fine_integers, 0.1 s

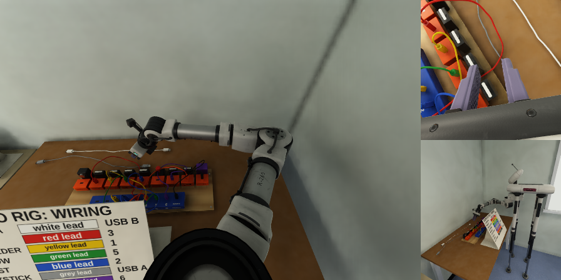R 696 290 955, 22 59 -77, 94 -35 0, 30. Base. Camera 250 -4 1482, 69 -3 -72, -4 -100 0
69617,28988,95452,-21762,-15027,-7728,2971,0,0,0

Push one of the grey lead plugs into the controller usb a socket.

71539,29352,94787,-22368,-16163,-6131,2971,-3,-2,0
